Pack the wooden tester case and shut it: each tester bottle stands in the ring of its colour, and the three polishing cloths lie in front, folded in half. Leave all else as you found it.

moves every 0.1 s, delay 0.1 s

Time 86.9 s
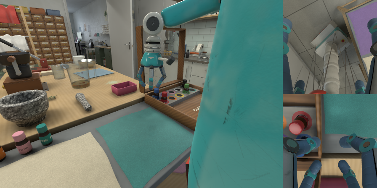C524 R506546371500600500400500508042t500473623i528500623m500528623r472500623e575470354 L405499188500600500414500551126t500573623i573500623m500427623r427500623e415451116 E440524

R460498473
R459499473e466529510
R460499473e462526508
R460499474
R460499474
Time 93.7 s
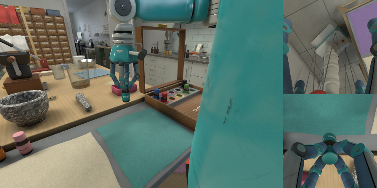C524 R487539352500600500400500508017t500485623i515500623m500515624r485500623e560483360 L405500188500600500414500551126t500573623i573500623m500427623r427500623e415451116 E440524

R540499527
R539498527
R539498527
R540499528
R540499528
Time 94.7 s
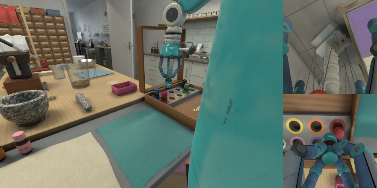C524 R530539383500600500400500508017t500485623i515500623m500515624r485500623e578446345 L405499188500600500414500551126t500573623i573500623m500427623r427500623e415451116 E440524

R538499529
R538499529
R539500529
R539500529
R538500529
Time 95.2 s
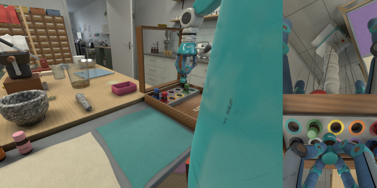C524 R551539399500600500400500508017t500485623i515500623m500515624r485500623e579446344 L405499188500600500414500551126t500573623i573500623m500427623r427500623e415451116 E440524

R537503528
R528514521m500479489
R518525513
R509525506
R503518501
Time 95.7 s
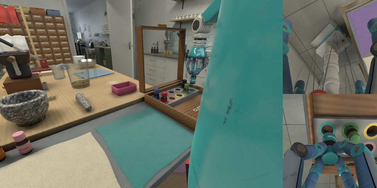C524 R567545411500600500400500508017t500485623i515500623m500515624r485500623e580457349 L405499188500600500414500551126t500573623i573500623m500427623r427500623e415451116 E440524

R500508499
R500502499
hold
hold
hold
R500501499
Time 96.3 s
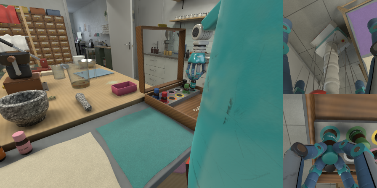C524 R568550412500600500400500508017t500485623i515500623m500515624r485500623e580461350 L405499188500600500414500551126t500573623i573500623m500427623r427500623e415451116 E440524

R500503499
R500504499
R500504500
R500505500
R500505499
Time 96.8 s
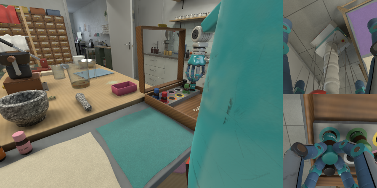C524 R568553412500600500400500508017t500485623i515500623m500515624r485500623e580462350 L405499188500600500414500551126t500573623i573500623m500427623r427500623e415451116 E440524

R500505499
R501504500
R501504500
R500504500
R500505499
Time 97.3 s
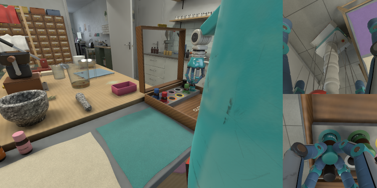C524 R568556412500600500400500508017t500485623i515500623m500515624r485500623e580464351 L405499188500600500414500551126t500573623i573500623m500427623r427500623e415451116 E440524

R500505500
R501504499
R500503500t500514493i480499488r519499489
R500503500
R500499500
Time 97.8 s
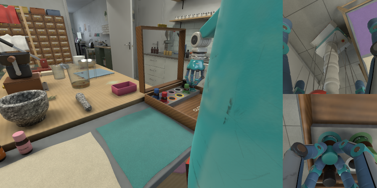C524 R568558412500600500400500508017t500485623i515500623m500515624r485500623e580466352 L405499188500600500414500551126t500573623i573500623m500427623r427500623e415451116 E440524

hold
hold
hold
hold
hold
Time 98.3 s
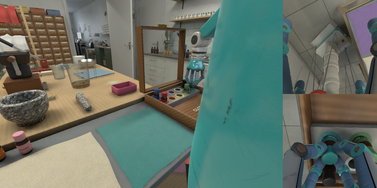C524 R568558412500600500400500508017t500485623i515500623m500515624r485500623e580466351 L405499188500600500414500551126t500573623i573500623m500427623r427500623e415451116 E440524

Rt500511494i484499491m500483491r516499491
Rt500504498i494500497m500493497r506500497
Rt500499500i501500500m500501500r499500500
Rt500498500i502500500m500502500r498500500
Rt500497500i503500500m500503500r497500500
Rt500496500i504500500m500504500r496500500
Rt500489500i510500500m500512499r489500500
Rt500491500m500510499r491500500
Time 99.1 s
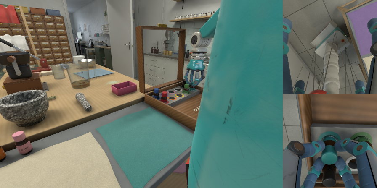C524 R568558412500600500400500508029t500478624i521500623m500521624r479500623e580466351 L405499188500600500414500551126t500573623i573500623m500427623r427500623e415451116 E440524

hold
hold
Rm500501500
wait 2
R500491499
R500483499
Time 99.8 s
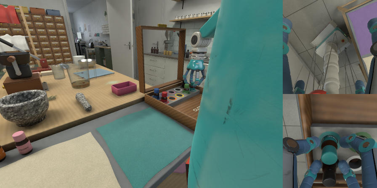C524 R568558412500600500400500508042t500472623i527500623m500528623r473500623e580465351 L405499188500600500414500551126t500573623i573500623m500427623r427500623e415451116 E440524

R496473496
R489469491
R476477483
R465490475
R461498471
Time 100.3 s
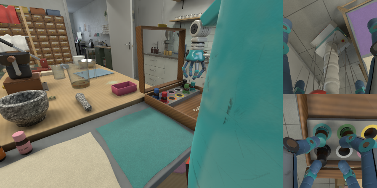C524 R560546406500600500400500508043t500472623i527500623m500528623r473500623e580453348 L405499188500600500414500551126t500573623i573500623m500427623r427500623e415451116 E440524

R460499471
R460499471
R460498471499500501500
R460498471
R460499471
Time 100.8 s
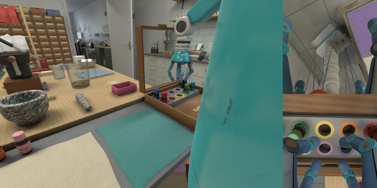C524 R541546392500600500400500508043t500472623i527500623m500528623r473500623e579451347 L405499188500600500414500551126t500573623i573500623m500427623r427500623e415451116 E440524

R460499471
R460499471
R460499472
R460499472
R460499473
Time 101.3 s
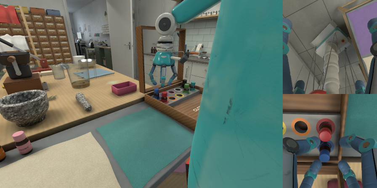C524 R519546376500600500400500508043t500472623i527500623m500528623r473500623e577459351 L405499188500600500414500551126t500573623i573500623m500427623r427500623e415451116 E440524

R459499474
R459499473
R459498474
R459499474
R459499473
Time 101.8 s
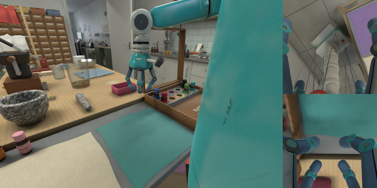C524 R496546362500600500400500508043t500472623i527500623m500528623r473500623e567478358 L405499188500600500414500551126t500573623i573500623m500427623r427500623e415451116 E440524

R459499473
R459499473
R460499474
R460499474
R459499473
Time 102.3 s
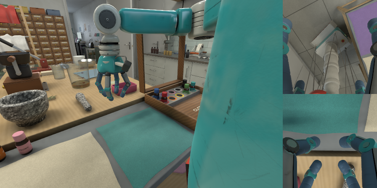C524 R473546347501600500400501508043t500472623i527500623m500528623r473500623e545493360 L405499188500600500414500551126t500573623i573500623m500427623r427500623e415451116 E440524

R459498473e455510493
R459498474500500501500
R459499474
R459500474
R459500474
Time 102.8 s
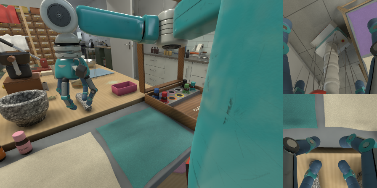C524 R451546333500600500400500508043t500472623i527500623m500528623r473500623e519499355 L405499188500600500414500551126t500573623i573500623m500427623r427500623e415451116 E440524

R459503474
R459505475
R461506477
R465505479
R474503484
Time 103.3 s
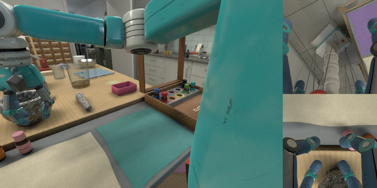C524 R428549319500600500400500508043t500472623i527500623m500528623r473500623e497501343 L405499188500600500414500551126t500573623i573500623m500427623r427500623e415451116 E440524

R483501490
R493500495
R499499498
hold
R501499500
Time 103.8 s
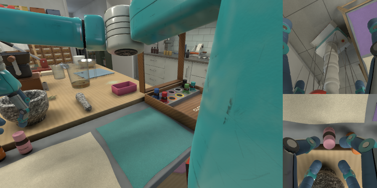C524 R420550314500600500400500508043t500472623i527500623m500528623r473500623e489501336 L405499188500600500414500551126t500573623i573500623m500427623r427500623e415451116 E440524

hold
R500502500
R500505501
R500510501
R500514501
R500516500
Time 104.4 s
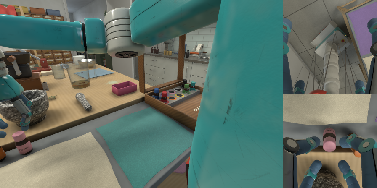C524 R420554315500600500400500508043t500472623i527500623m500528623r473500623e489502335 L405499188500600500414500551126t500573623i573500623m500427623r427500623e415451116 E440524

R501515500
R501511499
R501507499
R500503500
hold
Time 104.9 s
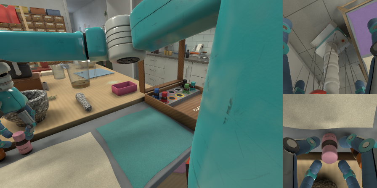C524 R420561315500600500400500508043t500472623i527500623m500528623r473500623e490506334 L405499188500600500414500551126t500573623i573500623m500427623r427500623e415451116 E440524

hold
R501498499t500505500i495500500m500496500r504500500
Rt500506500i494500500m500495500r505500500
Rt500506500m500495500r505500500
Rt500506500i494500500m500495500r505500500
Rt500506500i494500500m500495500r505500500
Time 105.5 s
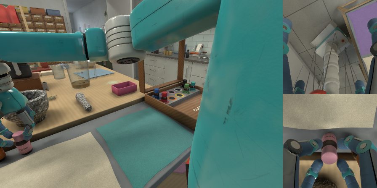C524 R419561315500600500400500508032t500478623i522500623m500523623r477500623e490506334 L405499188500600500414500551126t500573623i573500623m500427623r427500623e415451116 E440524

Rt500506500i494500500m500495500r505500500
Rt500506500i494500500m500495500r505500500
Rt500506500i494500500m500495500r506500500
Rt500502500i494500500m500494500r506500500
Rt500504498i495500497m500495498r504500498
